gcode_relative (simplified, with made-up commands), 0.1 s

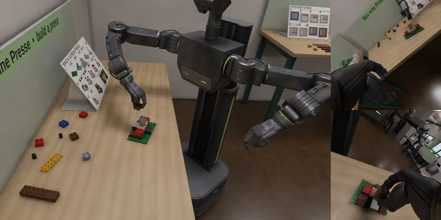R 410 -91 132, -1 -1 -100, -33 95 0, 25, tips 12 21 104, 20 58 106, 6 59 105, -9 34 48, -18 34 43. L 311 440 202, 0 0 -100, -82 58 0, 40, tips 13 -13 104, 20 -65 105, 5 -65 105, -8 -34 55, -18 -33 50. Base. Camera 984 639 737, -60 -57 -56, -73 68 8

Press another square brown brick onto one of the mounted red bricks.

T1 G91 G1 X9.8 Y15.1 Z-5.9 A0.0 B0.0 C2.8 S10.5
T2 G91 G1 X0.0 Y0.0 Z0.0 A0.0 B0.0 C0.0 S39.8
